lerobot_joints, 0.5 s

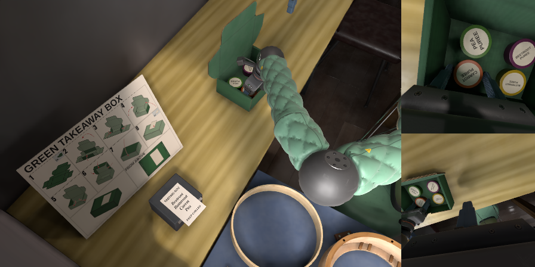R joints 105 38 -86 112 -75 97 -88, 672 -74 222, 0 0 -100, -28 -96 0, 0. L joints 110 49 -116 120 83 -65 55, 717 191 21, 25 -7 -97, -28 -96 0, 70. Torso joints 469. Camera 575 997 976, 21 -49 -84, -92 -39 0
{"right_j1.pos": 104.5, "right_j2.pos": 37.9, "right_j3.pos": -86.3, "right_j4.pos": 112.5, "right_j5.pos": -75.1, "right_j6.pos": 96.8, "right_j7.pos": -87.9, "right_grip.pos": 0, "left_j1.pos": 109.9, "left_j2.pos": 49.4, "left_j3.pos": -116.5, "left_j4.pos": 119.6, "left_j5.pos": 82.9, "left_j6.pos": -64.8, "left_j7.pos": 54.6, "left_grip.pos": 64, "t1.pos": 469.2}

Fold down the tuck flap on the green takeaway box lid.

{"right_j1.pos": 105.9, "right_j2.pos": 29.1, "right_j3.pos": -85.6, "right_j4.pos": 101.9, "right_j5.pos": -74.4, "right_j6.pos": 98.4, "right_j7.pos": -89.3, "right_grip.pos": 0, "left_j1.pos": 115.0, "left_j2.pos": 51.0, "left_j3.pos": -114.0, "left_j4.pos": 119.4, "left_j5.pos": 90.0, "left_j6.pos": -69.0, "left_j7.pos": 50.8, "left_grip.pos": 64, "t1.pos": 468.2}
